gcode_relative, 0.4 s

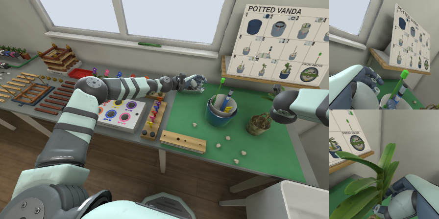R 602 -362 1000, 69 7 -72, 10 -100 0, 1, tips 13 29 104, 13 48 105, 5 37 58, -8 34 51. L 638 -53 1026, -12 -96 -26, -99 12 0, 21, tips 14 -16 90, 14 -62 92, 5 -37 63, -8 -34 56. Base. Head 15 51. Camera 129 19 1445, 60 16 -78, 25 -97 0

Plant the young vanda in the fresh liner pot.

T1 G91 G1 X-0.6 Y0.3 Z28.1 A-0.4 B-0.1 C-0.5 S0.2
T1 M100 (thumb) 0.3 2.8 -0.5
T1 M100 (index) 0.4 -1.8 -0.1
T1 M100 (middle) 0.1 0.1 -2.1
T1 M100 (ring) 0.0 1.0 -2.1
